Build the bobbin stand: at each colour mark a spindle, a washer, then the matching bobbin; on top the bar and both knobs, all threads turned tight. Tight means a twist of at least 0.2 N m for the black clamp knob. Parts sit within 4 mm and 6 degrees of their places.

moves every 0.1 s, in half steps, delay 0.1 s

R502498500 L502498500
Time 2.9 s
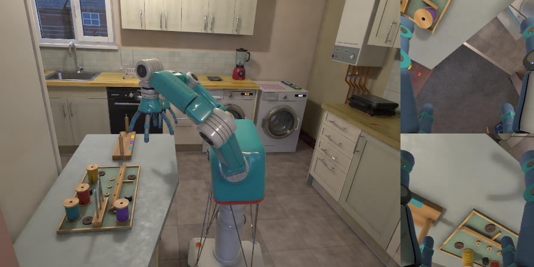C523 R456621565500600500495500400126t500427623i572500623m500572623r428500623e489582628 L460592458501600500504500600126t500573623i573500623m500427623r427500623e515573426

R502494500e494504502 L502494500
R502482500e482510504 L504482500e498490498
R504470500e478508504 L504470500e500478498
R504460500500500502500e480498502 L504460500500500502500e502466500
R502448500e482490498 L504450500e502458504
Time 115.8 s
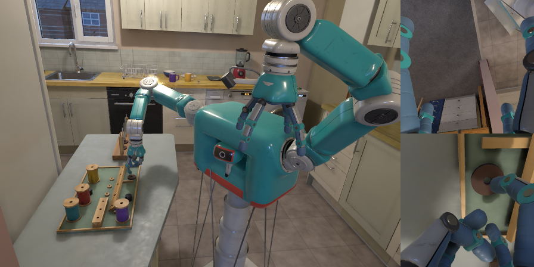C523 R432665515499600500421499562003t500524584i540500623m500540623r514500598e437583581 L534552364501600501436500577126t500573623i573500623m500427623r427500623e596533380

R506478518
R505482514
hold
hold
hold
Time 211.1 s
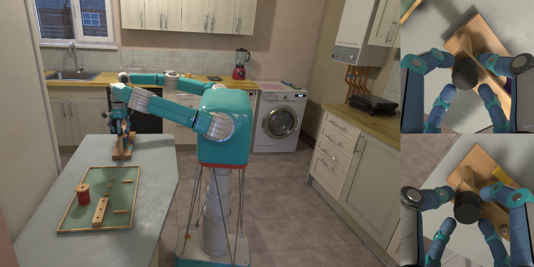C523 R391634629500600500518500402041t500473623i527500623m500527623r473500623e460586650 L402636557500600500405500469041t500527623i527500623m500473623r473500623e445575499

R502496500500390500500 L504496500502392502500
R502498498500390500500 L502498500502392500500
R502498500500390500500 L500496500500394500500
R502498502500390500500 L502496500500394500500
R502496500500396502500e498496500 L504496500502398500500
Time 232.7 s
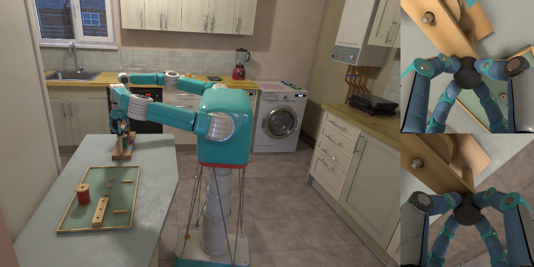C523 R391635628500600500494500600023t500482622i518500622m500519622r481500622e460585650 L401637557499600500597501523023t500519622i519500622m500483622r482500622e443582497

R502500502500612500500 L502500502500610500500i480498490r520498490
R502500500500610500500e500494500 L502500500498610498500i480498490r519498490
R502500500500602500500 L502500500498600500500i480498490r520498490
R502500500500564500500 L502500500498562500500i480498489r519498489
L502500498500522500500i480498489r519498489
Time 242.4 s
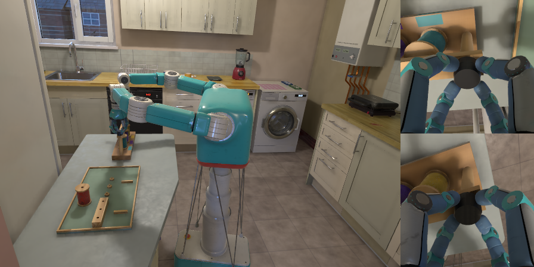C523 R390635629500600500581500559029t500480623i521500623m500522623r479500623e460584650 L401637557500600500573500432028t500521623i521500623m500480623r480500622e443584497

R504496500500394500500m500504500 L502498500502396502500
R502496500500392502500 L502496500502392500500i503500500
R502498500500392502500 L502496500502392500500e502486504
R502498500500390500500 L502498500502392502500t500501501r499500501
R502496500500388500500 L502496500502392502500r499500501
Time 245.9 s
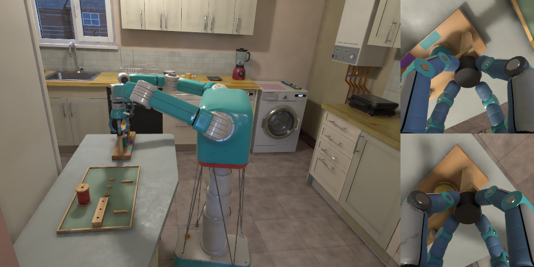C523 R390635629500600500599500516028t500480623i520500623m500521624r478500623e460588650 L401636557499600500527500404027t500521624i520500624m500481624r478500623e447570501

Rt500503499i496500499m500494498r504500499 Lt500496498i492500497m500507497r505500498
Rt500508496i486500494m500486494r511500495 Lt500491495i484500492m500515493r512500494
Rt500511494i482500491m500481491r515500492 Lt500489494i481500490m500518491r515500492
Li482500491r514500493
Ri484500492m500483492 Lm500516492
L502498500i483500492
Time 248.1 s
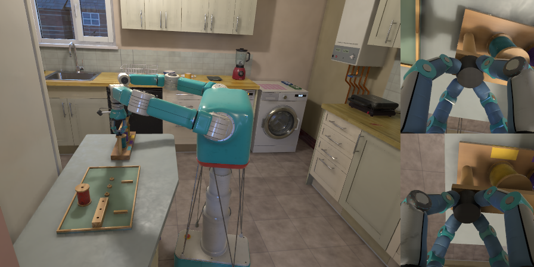C523 R391635629500600500438500422023t500480623i519500622m500516622r483500622e460587650 L401637556499600500414499550023t500522624i518500623m500486622r482500622e444577498

R502498498500612500500 L506500505500612498500
R502498496500614500500t500518491i477500488m501485493r515500493 L506498505500612498500i479501488m501515491r517501491
R502498498500612500500t500520490i480499489m501489494r517499492e498496496 L506498505500612498500i479501488m501514492r517501491
R502498496498612500500i482499490m501490495r517499492 L506498505498614498500t500481491i479502489m501516492r518502491
R502498500500612502500i487498493m501491496r522498489 L506498503498612500500t500481491i478502488m501516492r518502491
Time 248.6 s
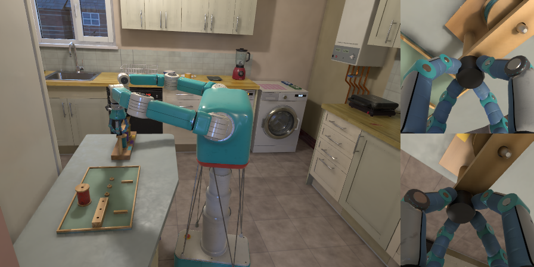C523 R390635629500600501401500514023t500476624i514500621m500512621r480500623e460586650 L401637556500600500498500600023t500522623i518500623m500486621r482500622e443580497

R502496496500612502500i487498493m501492496r521498488 L506498503500612500500i478502488m501518490r518502491
R502496498500614500500t500521490i488497494r523497488e500496498 L506498501500612498500i480502489m501519489r521502489
R500496496498612500500i489496494r523496487 L504498500498610498500t500485492i479502488m501522487r521502488
R500496496500614502500i489496494r524496487 L504498500498612500500t500488494i480502489m501524487r522502489
R500496496500614502500i489495494m499491495r524495487e500494500 L502498500500612500500i480502489m500527485r523502488
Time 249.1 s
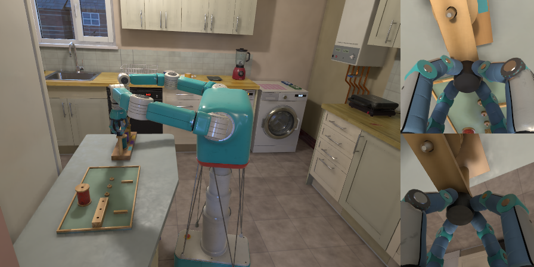C523 R391635629501600500462500592022t500477624i513500620m500513621r478500623e460586650 L401637557500600499585501553023t500516621i516500622m500480624r480500623e443582498

R500496496500612500500t500521489i490495495m499491495r525495486 L502498500500612498500i481502489m500525486r522502489
R500496498500612500500i489495494m498489494r526495486 L502498500498612498500
R500496498500614500500t500519490i489495494m498487493r527495486 L502498502498612500500t500491495m500529483r523501488
R500496498500606502500t500516491i491495495m497484492r528495485e500490498 L502496502500604500500t500493496i485500492m499527485
R500496500500566502500t499513493i490496495m497480490r528496486 L504496502500566498500
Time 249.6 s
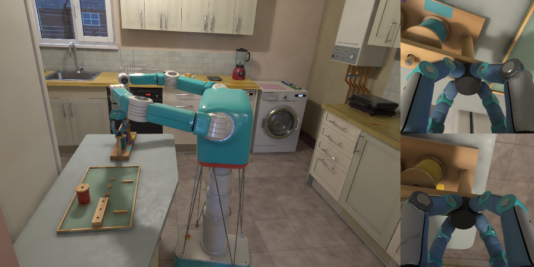C523 R391635629501600500561500579020t500485621i512500620m500519623r475500624e460585650 L401637557499600499589500455022t500513620i513500621m500478624r477500624e443584497

Rt499512493i492496496m496479489r529496485 L504496502500526500500i488499494m499529483r527499486
R502496496498506500500t499511494i493496497m496479489r529496485 Li490499495m498527484r528499486
R502496496t499510494i494496497m495478489r530497485 Li491499495m497526484r529499485
Rt499510494i495497497m495478488r530497484 Lt499494497i491498495m497525485r529498485
Rt499507496i496498498m497483492r523498490 Lt499495498i493498497m498520490r523498490
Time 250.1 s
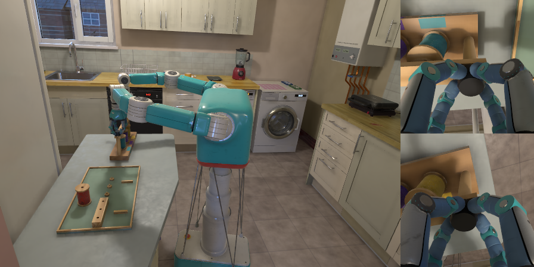C523 R391635629500600500581500558019t500487620i510500620m500519623r474500624e460584650 L401637557499600499573500431019t500513620i510500620m500481623r474500624e443584497

Rt500502499i499499500m498494498r508499498 Lt500498499i498499499m499507497r508499498
Rt500499500i501500500m500501500r499500500 Lt500501500i501500500m500499500r499500500
Rt500498500i502500500m500502500r499500500 Lt500502500i502500500m500498500r498500500
Rt500497500i504500500m500503500r498500500 Lt500503500i504500500m500497500r498500500
Rt500496500i505500500m500503499r497500499 Lt500504500i505500500m500496500r498500499
Rt500490502i513500502m500507499r495500499 Lt500509502i513500502m500493500r496500499
Rt500490502i513500503m500507499r499500499 Lt500509502i513500502r497500498
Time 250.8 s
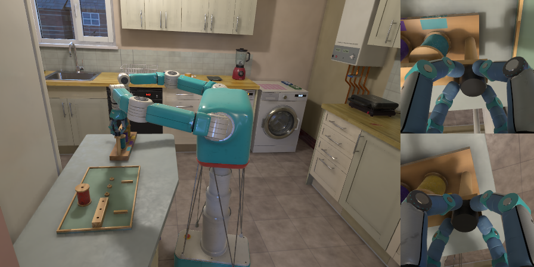C523 R390635629500600500582500558028t500483620i514500620m500524623r470500624e460584650 L402637557499600500572500431027t500518621i514500620m500477623r468500625e443584497

Rt500492502m500505500r502500499 Lt500508502i511500502r499500499
Rt500495501i506500501m500501500r504500499 Lr503500499
Ri504500501r503500500 L500498498r505500500
R506496499 L496496496t500502500i502500501
R510494497 L492494495t500501500
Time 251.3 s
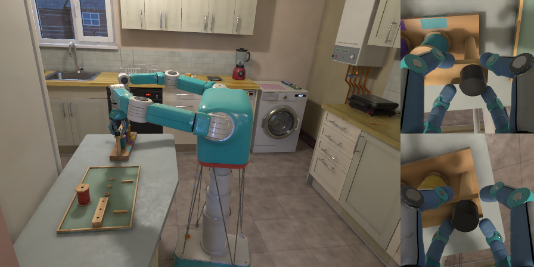C523 R391635628500600500582500558043t500472623i527500623m500529623r471500623e460584650 L401637557499600500572500431041t500527623i527500623m500472623r470500623e443584497

R512492495 L492494495i501500500
R510492495500492500500 L492494495500494500500
R508494497500454500500 L494494497500456500500
R504496500500414500500 L500496498502414500500
R502498500500398502500 L502498500502396500500
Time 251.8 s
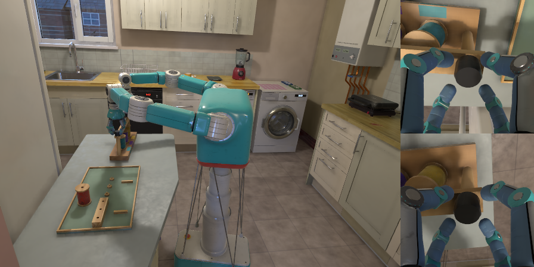C523 R393634628500600500565500576043t500472623i528500623m500529623r471500623e461583652 L399636556499600500586500449042t500528623i528500623m500472623r471500623e443584498

R502498498500394502500 L502498500502392500500
R502498500500390500500 L502496500500390502500
R502498502500398500500e498502498 L502496500500400502500
R502496500500438500500 L502496500500438500500
R502494500500480500500 L502496500500478500500
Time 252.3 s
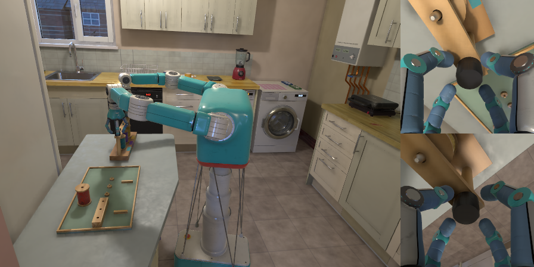C523 R393635628500600500477500597043t500472623i528500623m500529623r471500623e461585652 L399637556499600500591501541042t500528623i528500623m500472623r471500623e443583498

R502498500500496500500
R502498500
Rt500503501i496500500m500497501r505500500 L502498498t500496500i496500500m500505500r505500500
R504498500t500511501i489500500m500489501r512500500 L504500498t500489500i489500500m500511500r512500500
R504500500t500511500m500489500 L506502496t500494498i490500497m500511496r510500496
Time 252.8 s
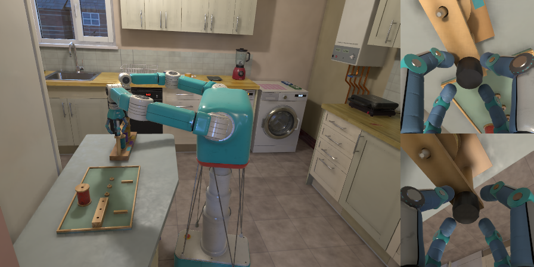C523 R393635628500600500472500596040t500474623i526500623m500527623r474500624e461585652 L399637555499600499590501545038t500526623i526500623m500474624r474500623e443583498

R504500500t500507497i489500496m500489496r511500496 Lt500498500i498500500m500503500r503500500
R502498500500504500500t500515492i478500488m500478488r523500488 L502498498500502500500t500499499i498500499m500502499r502500499
R498498500500516500500t500522487i469500480m500471481r531500479 L506496499500516500500t500488495i484500493m500516493r516500493
R496496500500532500500t500524486i467500478m500469479r533500477 L510496501500534500500t500479489i471500483m500529482r529500482
R496494502500556502500t500524485i468500477m500469478r534500475 L508496499500556500500t500476485i466500476m500534475r533500476
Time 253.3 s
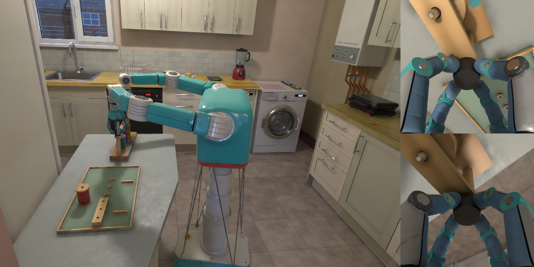C523 R392635628501600500481500598022t500482622i517500622m500518622r482500622e461585652 L400637555499600499593501537024t500519622i520500622m500482622r483500622e443583497

R498494502500578502500i468500477 L506496499500576500500t500477486r531500478
R500494502500590500500e502492498 L506496501498588500500i466500477m500533476
R500494500500592500500 L506496503498592498500i464500476m500532477r527500481
R500496500502592500500t500520487i472500480m500466477r537500474 L506496503498592498500i463500475r525500483
R500496498500586502500t500517489i475500482m499465476r539500472 L506498505500586498500i460500473m501529478r520500486
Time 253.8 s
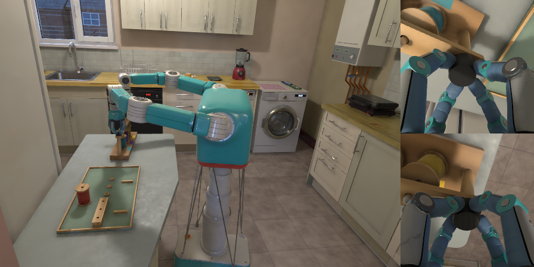C523 R392635628501600500551500586019t500489619i510500619m500521622r476500624e461584651 L399637554499600500594501467018t500518622i526500624m500486621r490500619e442584496

R502496496500554502500t500511493i481500486m499464476r542500471 L506500503498556500500m502525482r518500488
Ri485501489m498465476r544501469 Li459500472m502520485r515500490
Rt499508495i486501490m497465476r545501469 Lt501473484i459501472m503518487r514501491
R499498492498504502500t499508496i486502491m496466476r545502469 Lt501473484i459501472m504518488r514501492
Rt499508496i487502491m495466476r546502468 Li459502472m505518488r514502492
Rt499508495i487503491m495466476r546502468 Lt501473483i459502471m505518487r514502491
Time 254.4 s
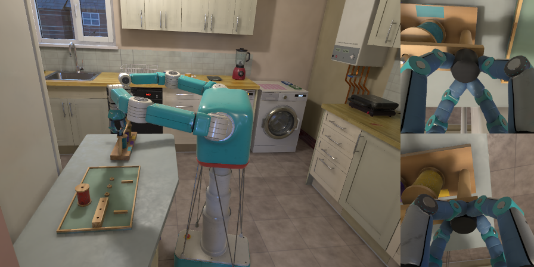C523 R392635629500600500575499567014t500492618i506500617m500520622r472500625e461584652 L399637555499600500580501440017t500522623i525500624m500491619r492500618e442584496

R501498492t499506496i490502494m498473484r538502479 Lt501478489i467502481m504514491r510502494
Rt500502499i496501498m498490496r514501496 Lt500492497i487501496m502505497r504501498
Rt500499500i501500500m500501500r499500500 Lt500501500i501500500m500499500r499500500
Rt500498500i502500500m500502500r499500500 Lt500502500i502500500m500498500r498500500
Rt500497500i504500500m500503500r498500499 Lt500502499i503500500m500496500r497500500
Rt500496500i505500500m500502499r497500499 Lt500503499i504500500m500496500r496500500
Rt500484503i521500504m500511500r492500499 L504498502500502500500t500512500i511500500m500479503r479500503
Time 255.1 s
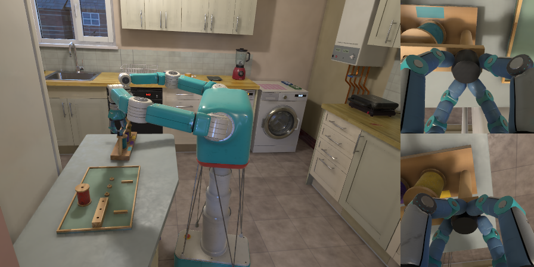C523 R392635628500600500575500566021t500490619i508500618m500524623r469500625e461584652 L400637555499600499579500439023t500525623i528500624m500489619r489500619e442584496

Rt500480504i529500504m500516500r493500499 Li508500499m500474503r474500503
Rt500479503i530500503m500512500r498500498 Lt500506500i504500499r473500502
Rt500489502i513500502m500503500r501500499 Lm500491501r489500501
Ri502500501m500498500 Lt500499500i499500500m500499501r499500501
Ri496500501
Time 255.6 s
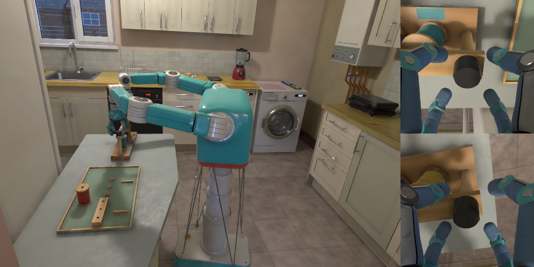C523 R392635628500600500576500566058t500466623i539500622m500537623r464500623e461584651 L400637555499600499578500438058t500536623i535500623m500464623r462500622e442584496

R502496500
R502494500i498500500 L502494500
R502492500 L502492500
hold
R502494500
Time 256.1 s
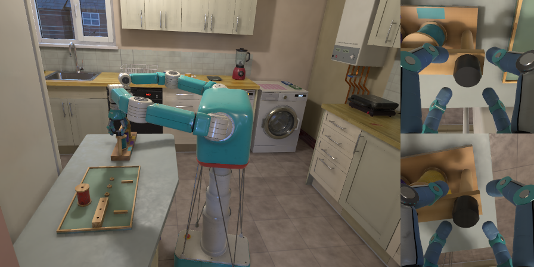C523 R392635628500600500576500566056t500465623i535500623m500535623r465500623e461584651 L400637555499600499578500438056t500535623i535500623m500465623r465500623e442584496

hold
hold
R502478500 L502476500
R502454500 L504454500
R508428497 L510430497
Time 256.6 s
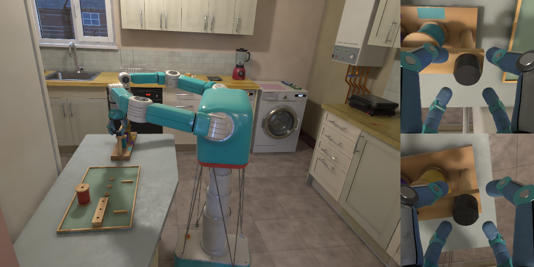C523 R392633628500600500576500566056t500465623i535500623m500535623r465500623e461583651 L400635555499600499578500438056t500535623i535500623m500465623r465500623e443583497

R518414494e506452496 L518414494
R529410491 L531410489
R541418486 L543418486
R539440487 L541440488
R529460491 L529460491e507474483
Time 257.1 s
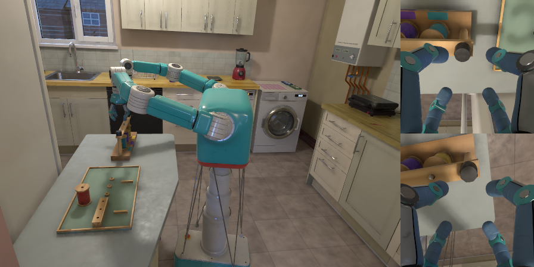C523 R398612626500600500576500566056t500465623i535500623m500535623r465500623e464572653 L406614553499600500578500438056t500535623i535500623m500465623r465500623e445572493

R516480497 L516480495e505484490
L506492499
R502496498
hold
hold
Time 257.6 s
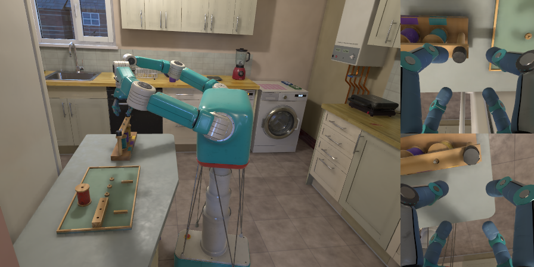C523 R401607625500600500576500565056t500465623i535500623m500535623r465500623e466569655 L410609552499600499578500438056t500535623i535500623m500465623r465500623e446568491

hold
hold
hold
hold
hold
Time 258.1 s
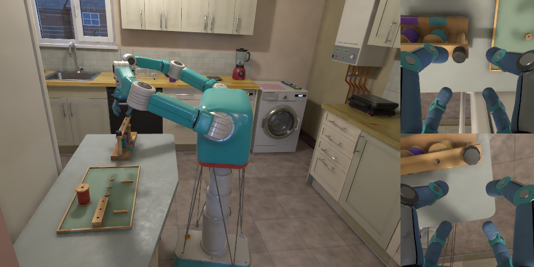C523 R401607625500600500576500566056t500465623i535500623m500535623r465500623e466569655 L410609552499600499578500438056t500535623i535500623m500465623r465500623e446568491

hold
hold
hold
hold
hold
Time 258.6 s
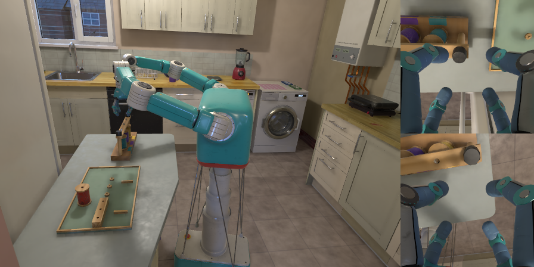C523 R401607625500600500576500566056t500465623i535500623m500535623r465500623e466569655 L410609552499600499578500438056t500535623i535500623m500465623r465500623e446568491

done
